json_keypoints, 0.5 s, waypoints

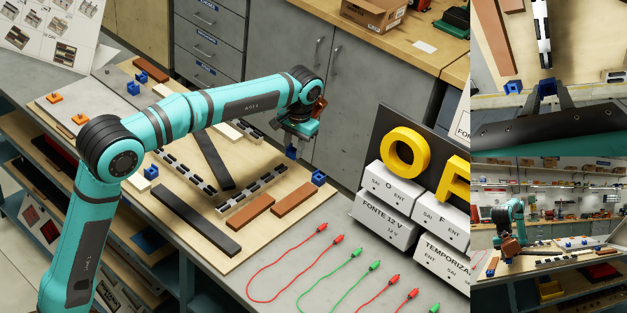R 803 -53 942, 0 0 -100, -20 98 0, 30. Camera -250 -962 2119, 51 55 -66, 77 -64 5
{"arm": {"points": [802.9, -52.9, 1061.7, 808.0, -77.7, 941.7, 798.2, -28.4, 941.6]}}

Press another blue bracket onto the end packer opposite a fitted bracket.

{"arm": {"points": [664.0, 93.3, 1080.9, 667.3, 73.3, 960.9, 661.1, 113.4, 960.9]}}
